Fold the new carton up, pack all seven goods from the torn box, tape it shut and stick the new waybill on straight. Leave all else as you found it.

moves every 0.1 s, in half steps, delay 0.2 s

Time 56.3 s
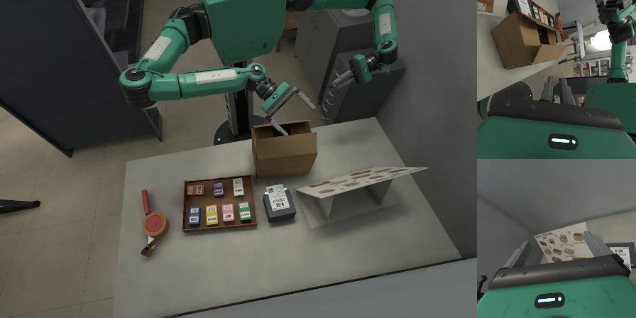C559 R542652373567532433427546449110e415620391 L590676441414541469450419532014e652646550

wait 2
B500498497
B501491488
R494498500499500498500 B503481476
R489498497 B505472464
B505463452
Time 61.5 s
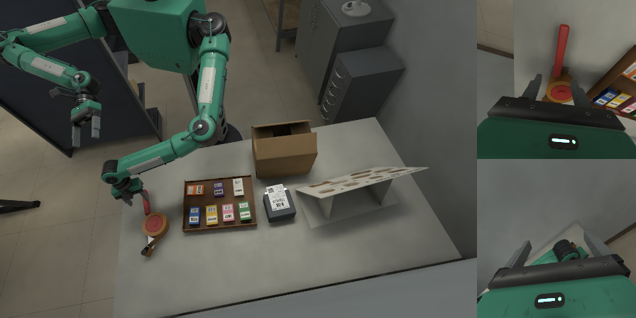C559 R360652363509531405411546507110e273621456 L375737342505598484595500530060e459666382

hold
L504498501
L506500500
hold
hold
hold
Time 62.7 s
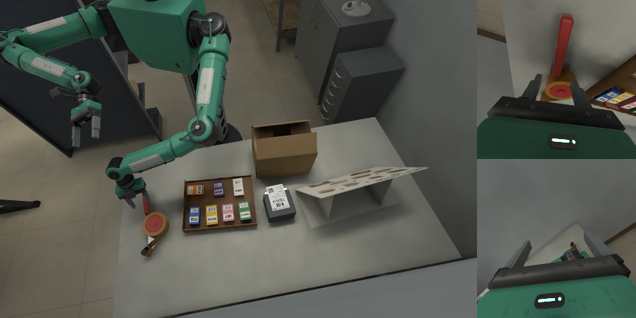C559 R360652363509531405411546507110e273621456 L376744340513592463595500532060e456668383

L503542495470498490500e458520519
L503540495482498495500e465508515
L503540497e472508512
L504538499498500501460e478508511
L504524499500500500460e483502507
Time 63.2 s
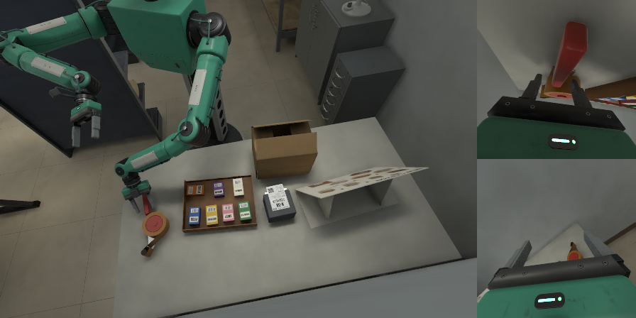C559 R360652363509531405411546507110e273621456 L377755338522575438594500534060e446673387

L502506501500500500460e493500504
L501498502500500500474
L501494502
L501474502
L502450501
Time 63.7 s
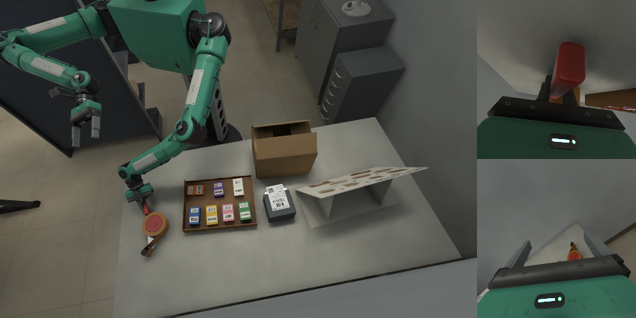C559 R360652363509531405411546507110e273621456 L377761338523574437594500534022e443674388

L502434501
L502434501
L501456502
hold
L502496501
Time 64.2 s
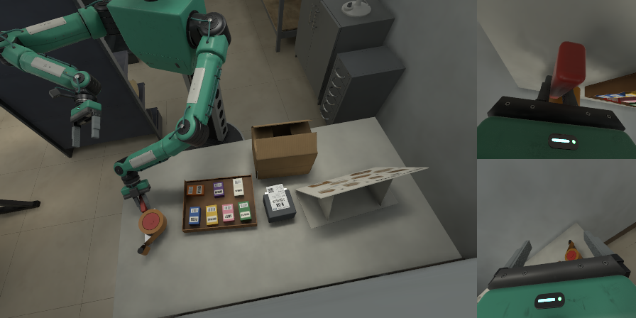C559 R360652362509531405411546507110e273621456 L377751338523575437594500534022e447667384

hold
R497494503 L503488497
R464472506504494499500 L504452478494496500500
R426458509510490497500 L503412455490494501500
R405486516509488495500 L503388445488492501500
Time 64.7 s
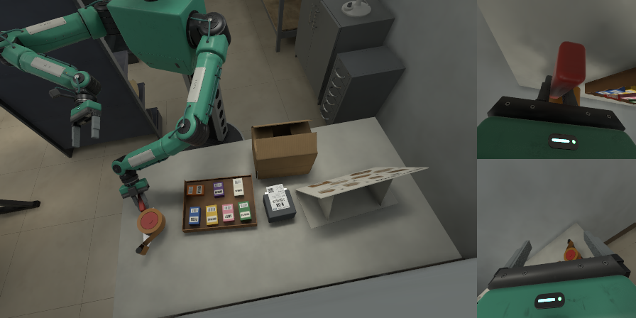C559 R360652362509531405411546507110e273621457 L377748338523575438594500534022e448666384

R408528519505488494500 L505386446488490501500
R443536513501492496500 L507388446488490501500
R480516504 L511388445488490501500
R504500501 L513386446487490504500
L517384445487488504500
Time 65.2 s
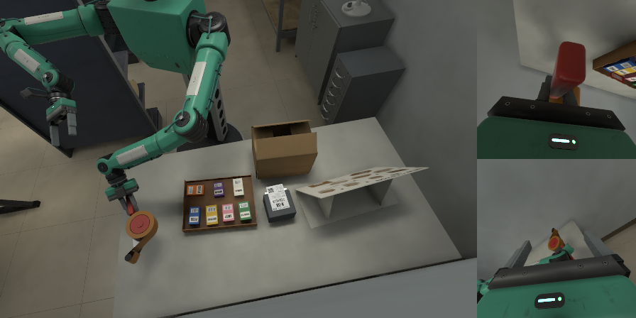C559 R339652365519536408413549501110e261620477 L378723324526570434591505541022e450653379

L516384449488488503500e498458494
R501498504500500500500 L515386452488488503500e499458496
L519388453487488504500
R502498501 L524384453485488506500
L527386459487486506500
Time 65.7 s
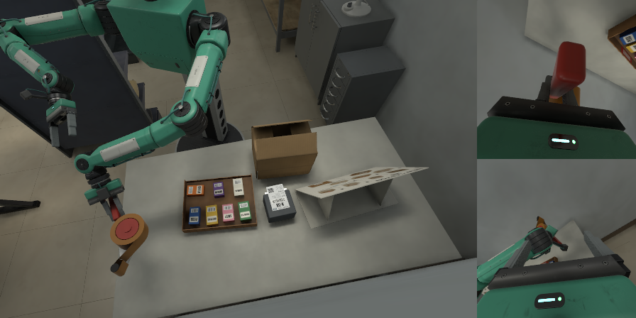C559 R340652365519535408413549501110e261620478 L381695310530565431586513549022e451640377

L528392462487486506500
L519430480
L509470495496498501500
hold
L502496501498500499500
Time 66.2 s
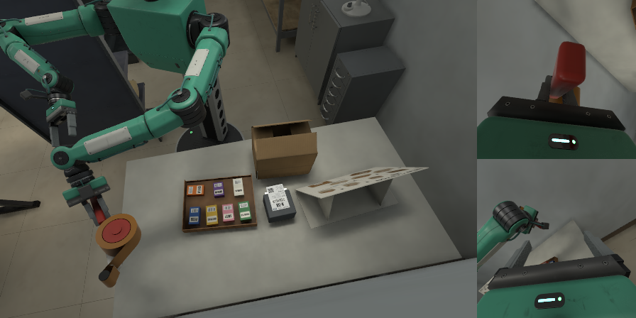C559 R340652365519536408413549501110e261620478 L386670299534561428579522557022e453627376

hold
hold
R505496503
R507496502
R507496502
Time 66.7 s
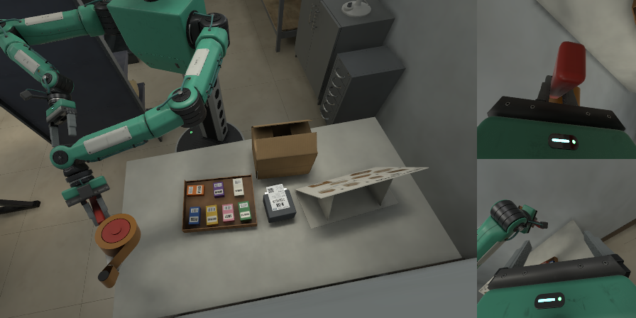C559 R340652365519536408413549501110e261620478 L387669299534561428579523557022e454627376

hold
hold
hold
B499504505
B498512516
B496522529
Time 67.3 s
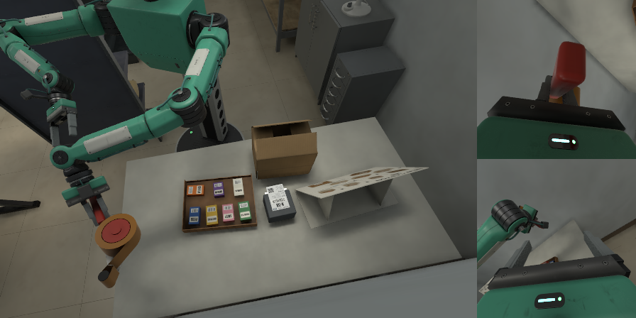C559 R340652365519536408413549501110e261620477 L387669299534561428579523557022e454627376

L516496499 B493532542
B491540552
B489547562
B488553570
B487557575
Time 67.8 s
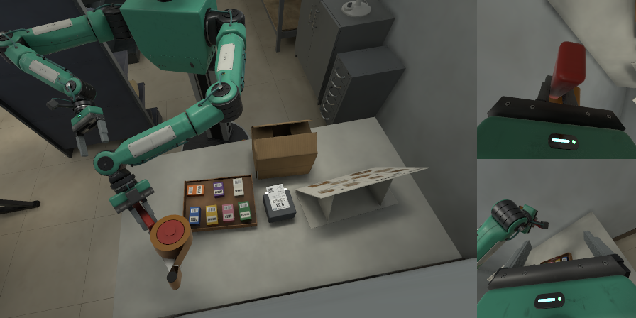C559 R377652354532536412414549489110e279620457 L432669295544561434570523567022e483627380

B486559579
B485559579
B485559578
R497496505 B486557576
B488551569
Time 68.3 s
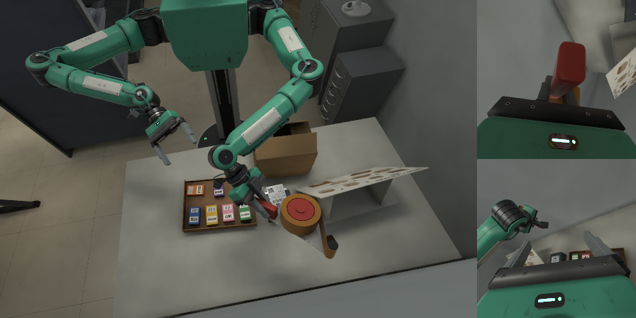C559 R453652348555536424420549466110e328620421 L522669306560561448549523584022e546627401

B489547563
B491539552
B493531541
B496522529
B498512516
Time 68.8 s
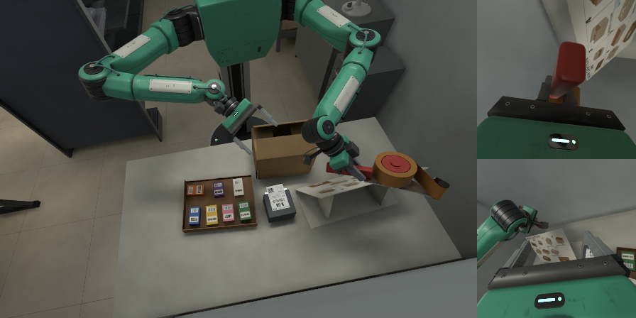C559 R515652359570536438430549448110e379620402 L591669334570561463529523593022e595627433

hold
hold
hold
hold
hold
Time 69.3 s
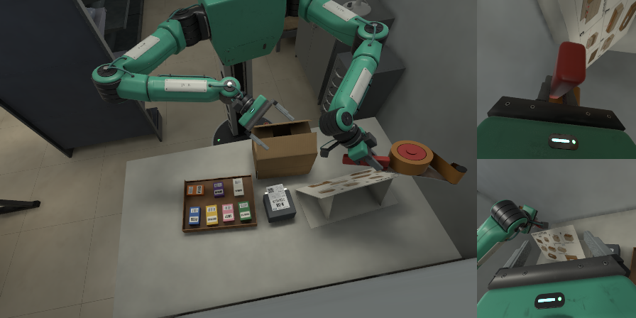C559 R524652362573536441432549446110e392620399 L601669340572561466526523594022e605627442

R530532537491486513500 L504496505
R551566568485472527500
R560586589481464533500
R552580591478464532500
R544582600477460530500
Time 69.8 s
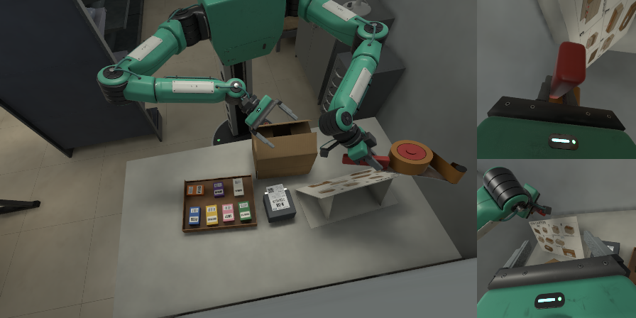C559 R531661370575541448434537434110e397620396 L601669340572561466525523594022e605627442

R534580602477454530500
R518584603477450528500
R504580597478452525500
R498554563486468515500
hold
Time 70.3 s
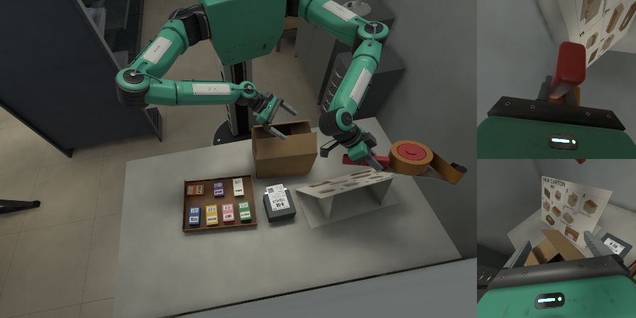C559 R540683395579552469461505408110e411620391 L602669340572561466526523594022e605627442

R497500505
hold
hold
R501498502e494520500
Re486550502
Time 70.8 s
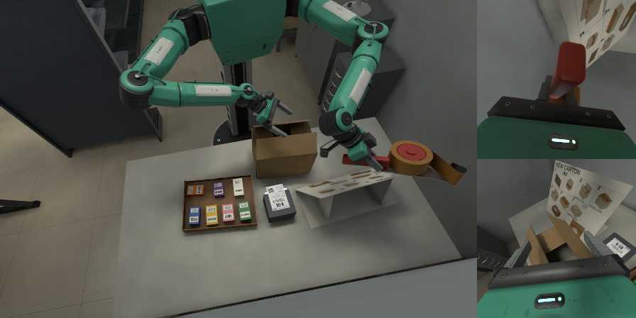C559 R539688400580554474469500405110e413620390 L601669340572561466526523594022e605627442

Re476570503
R499498502e477574507
Re480578510
Re481578512
R501498502e481578514 L499496504
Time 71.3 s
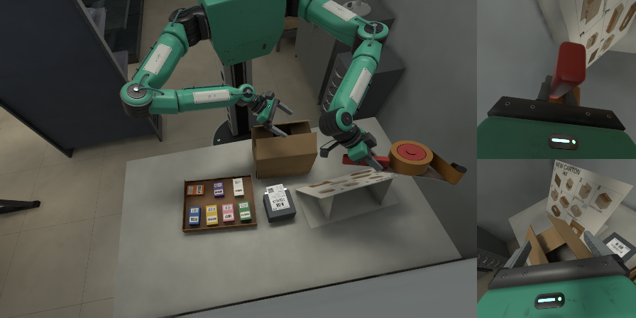C559 R539688400580555474469500405110e409632391 L601669340572561466526523594022e605627442

Re488576516
Re491578519
Re492580523
Re495580526
Re500582529
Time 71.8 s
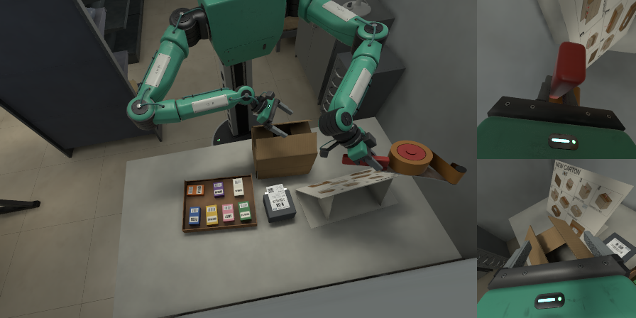C559 R539688400580555475469500405110e405652395 L601669340572561466526523594022e605627442

Re505584532
R501498502498500499500e508582535
Re513580538
Re517582543
Re522582546
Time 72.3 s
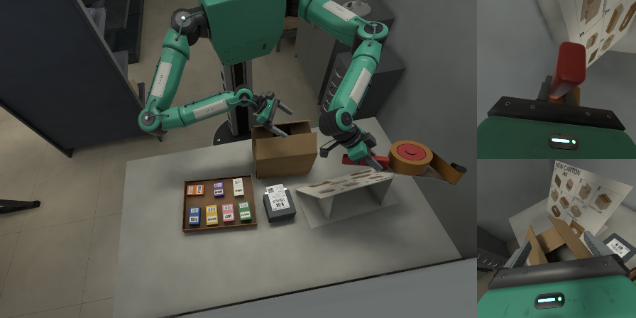C559 R539688400580555474470500405110e405674403 L601669340572561466526523594022e605627442

Re518556534
hold
hold
hold
hold
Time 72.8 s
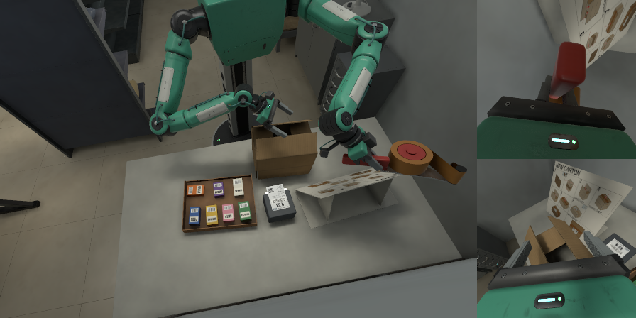C559 R539688400580555474469500405110e408689412 L601669340572561466526523594022e605627442

R497528505500502500500
R497560509500506500500
R497572509e490538536
R498562507e493530531
R497554503500502500500
R499548502500504500500
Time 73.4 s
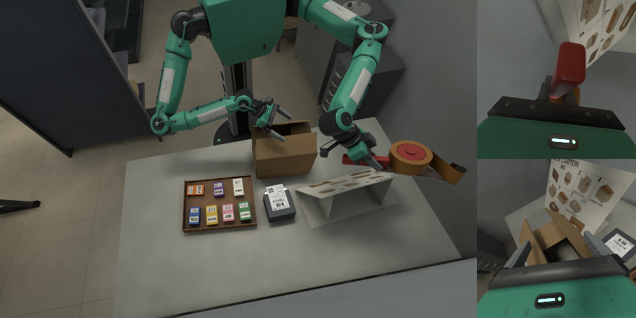C559 R539698401579555472467500406110e406694416 L601669340572561466526523594022e605627442

R499540502501514502500
R501532502500526500500
R500524500500534500500
R498522501501538502500
R498522501501540502500
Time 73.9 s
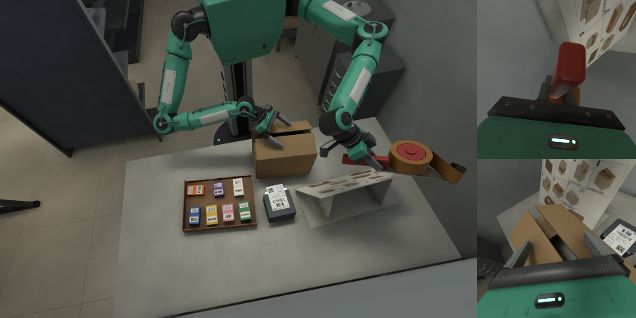C559 R539708402577554465459500409110e407702424 L601669340572561466525523594022e605627442

R498524501501540502500e551554554
R498526501501540502500e554550555
R498526501501538502500e552540549
R499520502503524503500e536524529
R499514502503510503500e516508512
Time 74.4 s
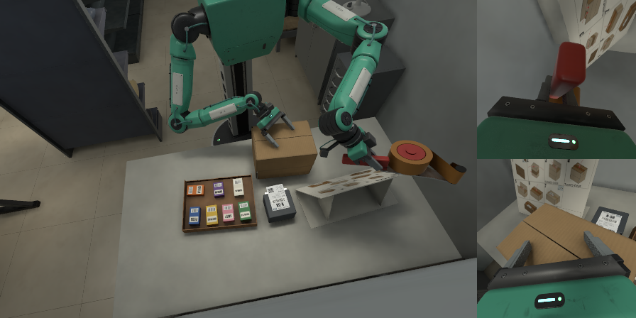C559 R538712401563554444434500425110e417715437 L601669341572561466526523594022e605627442

Re504502501
hold
hold
Re508512521
Re514522542
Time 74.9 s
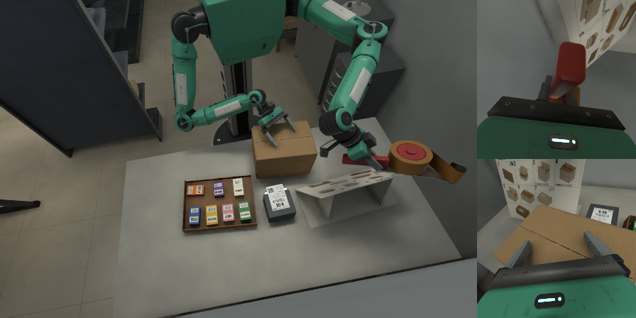C559 R539713402555553435424500435110e422718441 L601669341572561466526523594022e605627442

Re519524549
hold
hold
hold
hold
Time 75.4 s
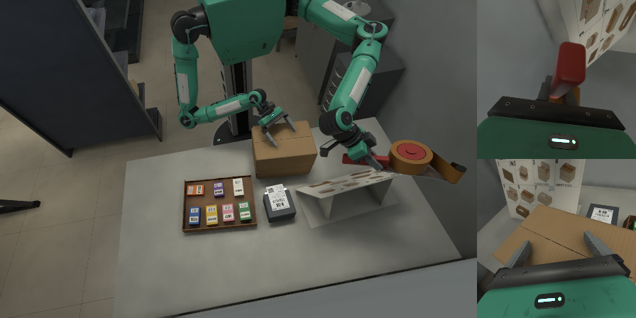C559 R539713402555553436424500435110e424722449 L601669341572561466526523594022e605627442

hold
hold
Le493488496
Le491468498
Le487454498
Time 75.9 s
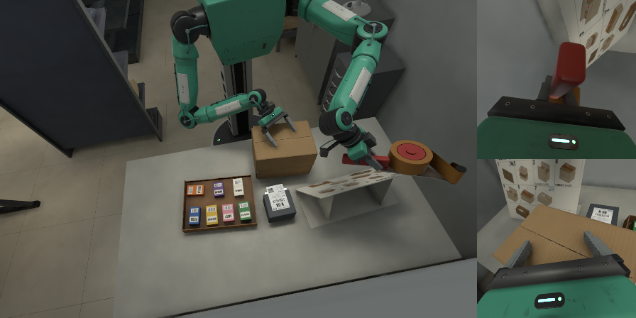C559 R539713402555553435424500435110e424722449 L601669341572561466525523594022e605627442

Le480446496
Le476442497
Le474448495
Le474456497
Le478472496
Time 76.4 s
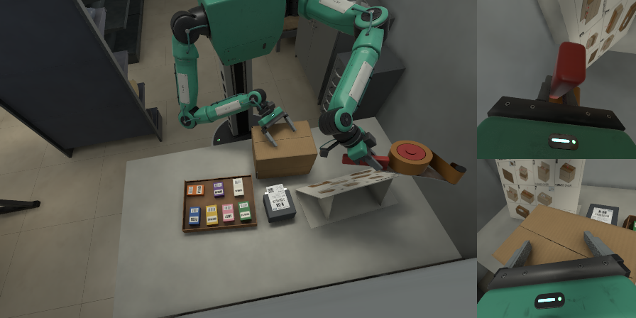C559 R539713402555553435424500435110e424722449 L601669341571561465526523594022e602616442

L501494502
hold
hold
hold
L453482518486486517500
L408468534473472537500
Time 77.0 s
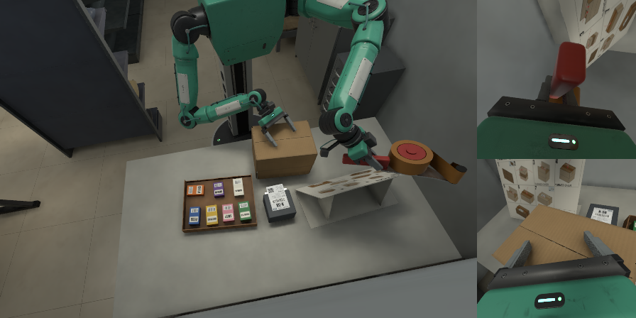C559 R539713402555553435424500435110e424722449 L601669341572561466525523594022e599609441

L380454540469466543500
L374452539469466543500e485476500
L371450536470470540500e484476501
L372450534473472537500e479480498
L372452534475472536500e473484493
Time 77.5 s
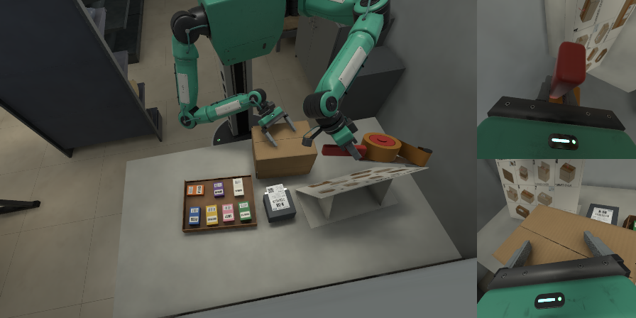C559 R539713402555553436424500435110e424722449 L580662348559574467493545589022e598605442

L370450534475472536500e471484494
L373452536475472535500e469486493
L367454537473472537500e466488491
L370456539473472537500e464490490
L368460541473472537500e462492490
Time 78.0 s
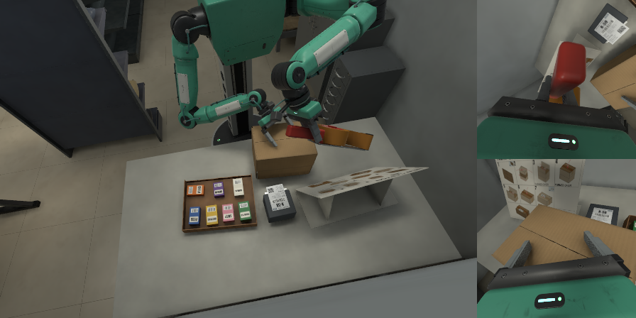C559 R539713402555553435424500435110e424722449 L547649356541583462454555570022e592600441

L370468547472470540500e461496489
L369476551471468542500e461498489
L377488555469466545500e463504488
L384500559469466545500e465512487
L401520567469466545500e473524485
